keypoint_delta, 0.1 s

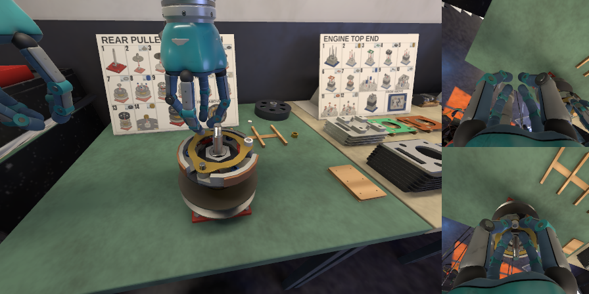R -35 118 225, 0 100 0, 99 0 -16, 21, tips 0 -17 123, 17 0 124, 0 17 123, -17 0 124. L -226 84 175, 1 100 0, -3 0 100, 18, tips 0 15 123, 15 0 123, 0 -16 124, -15 0 123. Base. Head -9 38. Camera 271, 0 62 79, 100 0 0

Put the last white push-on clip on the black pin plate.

R509480502495501501504501498t500499500i500500500m500500500r500500500 L500500500500500495500500504t500499500i500500501m500500500r500500500 B500500500
